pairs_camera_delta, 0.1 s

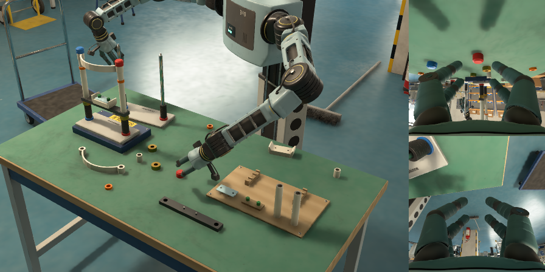R -388 -325 2194, 27 64 72, -71 -37 60, 29, tips 18 -23 131, 19 23 131, -19 23 131, -19 -22 131. L -52 101 1702, -44 35 83, -77 33 -55, 49, tips 18 33 131, 19 -32 131, -19 -33 131, -19 32 131. Base. Camera 1787, 0 -85 -52

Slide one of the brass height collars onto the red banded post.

R: position x=-4 y=+2 z=+5 rotation rx=-0.2 ry=+0.2 rz=-0.2 grip=+1 index index_x=+0 index_y=+0 index_z=+0 middle middle_x=+0 middle_y=+0 middle_z=+0 ring ring_x=+0 ring_y=+0 ring_z=+0 | L: position x=-4 y=-2 z=+3 rotation rx=-0.2 ry=+0.1 rz=-0.1 grip=+1 index index_x=+0 index_y=-1 index_z=+0 middle middle_x=+0 middle_y=+0 middle_z=+0 ring ring_x=+0 ring_y=+0 ring_z=+0 | base forward=+21 left=-42 turn_left=-0.1
